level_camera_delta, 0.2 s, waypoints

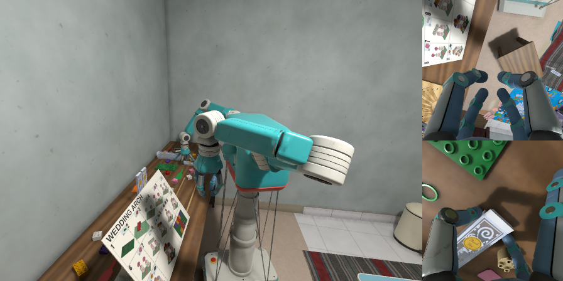R -191 697 1429, -1 100 0, 27 1 96, 44, tips 0 -29 123, 92 0 112, 0 29 123, -95 0 110. L 0 350 523, 0 100 0, 52 0 85, 23, tips 0 18 123, 18 0 123, 0 -18 123, -18 0 123. Base. Camera 710, 1 33 94, 100 -3 0

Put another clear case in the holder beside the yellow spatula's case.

R500500500500500500492t500503500i504500496m500497500r498500498 L500500500500500500499t500500500i500500500m500500500r500500500 B500500500
